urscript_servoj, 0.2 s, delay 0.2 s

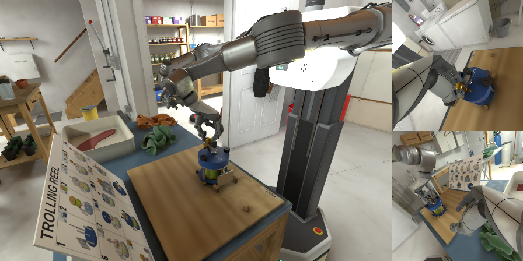R joints 33 77 -43 99 142 -51 -12, 537 -301 212, -41 71 -57, 87 50 0, 21, tips 14 25 134, 17 77 135, 7 47 80, -11 44 71. L joints 87 20 -88 84 115 -102 -138, 544 12 168, -1 0 -100, 80 -60 -1, 18, tips 16 -33 134, 26 -67 135, 6 -68 135, -10 -45 61. Torso joints 803. Base. Camera 852 558 498, -39 -82 -43, -89 45 -4
servoj([0.5844, 1.3483, -0.7490, 1.7286, 2.4837, -0.8886, -0.2122]) # right
rq_move(204) # right
set_thumb([0.014, 0.025, 0.134]) # right
set_index([0.017, 0.077, 0.135]) # right
set_middle([0.007, 0.047, 0.080]) # right
set_ring([-0.011, 0.044, 0.071]) # right
servoj([1.5243, 0.3520, -1.5446, 1.4635, 2.0090, -1.7723, -2.4050]) # left
rq_move(210) # left
set_thumb([0.016, -0.033, 0.134]) # left
set_index([0.026, -0.067, 0.135]) # left
set_middle([0.006, -0.068, 0.135]) # left
set_ring([-0.010, -0.045, 0.061]) # left
set_torso([0.803])
set_base([0.000, 0.000, 0.0000])

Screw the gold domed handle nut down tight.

servoj([0.5879, 1.3501, -0.7493, 1.7313, 2.4832, -0.8879, -0.2072]) # right
set_thumb([0.014, 0.024, 0.134]) # right
set_index([0.016, 0.077, 0.135]) # right
servoj([1.5179, 0.3752, -1.5308, 1.4432, 2.0686, -1.7284, -2.2820]) # left
rq_move(202) # left
set_thumb([0.015, -0.031, 0.133]) # left
set_index([0.026, -0.069, 0.135]) # left
set_middle([0.006, -0.069, 0.135]) # left
set_ring([-0.010, -0.045, 0.063]) # left
set_torso([0.801])
set_base([0.000, 0.000, -0.0004])
